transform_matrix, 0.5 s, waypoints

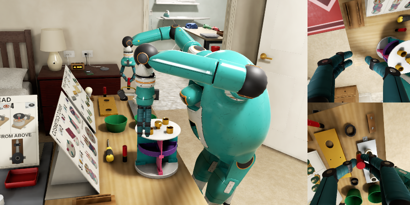R 359 -562 968, -1 -1 -100, -98 18 1, 8, tips 0 -12 144, 12 12 146, -12 14 146. L 452 387 1101, 0 -1 -100, -23 -97 1, 29, tips 0 24 146, 12 -23 147, -12 -23 147. Base. Camera 627 1212 1524, -22 -90 -37, -97 23 3
right matrix: -0.184 -0.983 -0.011 0.359 -0.983 0.184 -0.011 -0.562 0.013 0.009 -1.000 0.968; gripper: 0.008; thumb: 0.000 -0.012 0.144; index: 0.012 0.012 0.146; middle: -0.012 0.014 0.146
left matrix: 0.972 -0.234 0.004 0.452 -0.233 -0.972 -0.010 0.387 0.006 0.009 -1.000 1.101; gripper: 0.029; thumb: 0.000 0.024 0.146; index: 0.012 -0.023 0.147; middle: -0.012 -0.023 0.147
base: 0.000 0.000 0.000

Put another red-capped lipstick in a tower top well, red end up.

right matrix: -0.126 -0.992 -0.025 0.346 -0.992 0.127 -0.006 -0.362 0.009 0.024 -1.000 1.004; gripper: 0.000; thumb: 0.000 0.013 0.129; index: 0.012 -0.009 0.135; middle: -0.012 -0.007 0.136
left matrix: 0.972 -0.234 0.004 0.452 -0.234 -0.972 -0.010 0.387 0.007 0.009 -1.000 1.100
